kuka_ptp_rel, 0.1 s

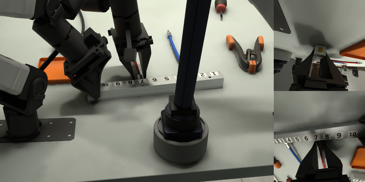R joints 65 43 69 75 95 56, 209 67 20, 2 -14 -99, -15 98 -14, 20. L joints 33 -45 160 38 62 -42, 165 166 17, 8 -62 -78, 99 13 0, 30. Camera -638 103 578, 82 -3 -58, -4 -100 -1

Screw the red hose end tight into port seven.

R: PTP_REL {A1 -2.37, A2 -6.99, A3 11.12, A4 -11.30, A5 -5.26, A6 -1.87}
R: GRIP(25.2)
L: GRIP(19.9)
